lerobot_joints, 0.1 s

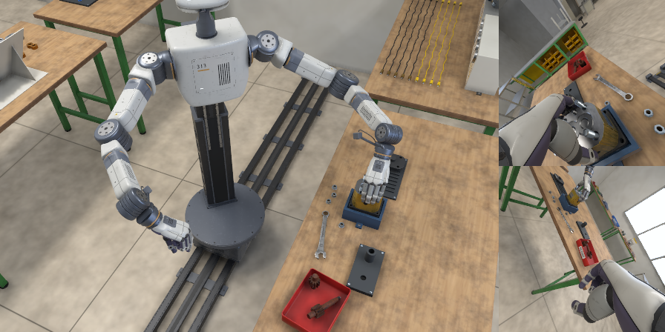R joints 80 34 -70 46 106 -69 -77, 733 -273 218, 24 -4 -97, 24 97 2, 14, tips 15 27 125, 15 68 126, 7 44 74, -10 41 66, -21 39 60. L joints 53 52 -43 62 89 -65 -45, 646 423 134, 1 0 -100, -76 65 -1, 76, tips 15 -2 125, 21 -92 126, 4 -93 125, -12 -93 122, -27 -91 108. Torso joints 816. Base. Camera 1518 -256 1372, -66 18 -73, 29 96 -3
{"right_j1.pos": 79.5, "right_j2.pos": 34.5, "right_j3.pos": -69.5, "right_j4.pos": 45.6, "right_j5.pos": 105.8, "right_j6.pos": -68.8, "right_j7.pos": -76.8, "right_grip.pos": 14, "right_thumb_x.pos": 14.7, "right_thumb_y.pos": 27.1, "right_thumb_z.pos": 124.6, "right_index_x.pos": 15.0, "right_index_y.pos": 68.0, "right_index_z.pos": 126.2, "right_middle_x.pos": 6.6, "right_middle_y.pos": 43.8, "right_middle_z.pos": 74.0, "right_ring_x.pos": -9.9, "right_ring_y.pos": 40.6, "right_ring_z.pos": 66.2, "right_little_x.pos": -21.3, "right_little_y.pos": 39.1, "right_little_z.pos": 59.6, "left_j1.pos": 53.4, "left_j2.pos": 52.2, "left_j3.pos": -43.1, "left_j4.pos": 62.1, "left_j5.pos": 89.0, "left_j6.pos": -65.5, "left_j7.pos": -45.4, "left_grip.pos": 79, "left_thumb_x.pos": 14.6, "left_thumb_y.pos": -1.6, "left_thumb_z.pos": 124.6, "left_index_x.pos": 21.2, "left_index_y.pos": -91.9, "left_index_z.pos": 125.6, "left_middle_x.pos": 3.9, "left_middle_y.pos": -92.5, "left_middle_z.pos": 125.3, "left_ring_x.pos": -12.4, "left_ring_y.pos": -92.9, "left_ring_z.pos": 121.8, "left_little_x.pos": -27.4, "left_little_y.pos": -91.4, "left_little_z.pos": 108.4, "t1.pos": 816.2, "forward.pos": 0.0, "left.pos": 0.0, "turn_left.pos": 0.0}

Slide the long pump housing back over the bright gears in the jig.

{"right_j1.pos": 79.5, "right_j2.pos": 34.8, "right_j3.pos": -69.5, "right_j4.pos": 46.0, "right_j5.pos": 105.8, "right_j6.pos": -68.8, "right_j7.pos": -76.7, "right_grip.pos": 14, "right_thumb_x.pos": 14.6, "right_thumb_y.pos": 27.4, "right_thumb_z.pos": 124.6, "right_index_x.pos": 14.6, "right_index_y.pos": 67.9, "right_index_z.pos": 125.9, "right_middle_x.pos": 6.5, "right_middle_y.pos": 43.8, "right_middle_z.pos": 73.2, "right_ring_x.pos": -9.9, "right_ring_y.pos": 40.6, "right_ring_z.pos": 65.4, "right_little_x.pos": -21.0, "right_little_y.pos": 39.1, "right_little_z.pos": 59.6, "left_j1.pos": 53.4, "left_j2.pos": 52.5, "left_j3.pos": -43.0, "left_j4.pos": 62.8, "left_j5.pos": 88.9, "left_j6.pos": -65.7, "left_j7.pos": -44.8, "left_grip.pos": 63, "left_thumb_x.pos": 17.4, "left_thumb_y.pos": -53.7, "left_thumb_z.pos": 114.7, "left_index_x.pos": 20.5, "left_index_y.pos": -62.9, "left_index_z.pos": 123.6, "left_middle_x.pos": 3.9, "left_middle_y.pos": -76.2, "left_middle_z.pos": 123.8, "left_ring_x.pos": -12.7, "left_ring_y.pos": -85.8, "left_ring_z.pos": 121.7, "left_little_x.pos": -27.1, "left_little_y.pos": -88.7, "left_little_z.pos": 109.3, "t1.pos": 816.2, "forward.pos": 0.1, "left.pos": -0.1, "turn_left.pos": 0.0}
